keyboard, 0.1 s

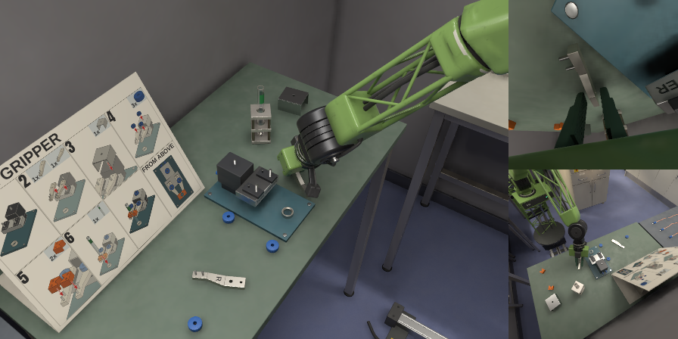R 80 831 775, -18 88 45, -93 0 -38, 24. Base. Camera 844, -1 73 68, 100 1 0

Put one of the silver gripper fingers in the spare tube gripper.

> x22
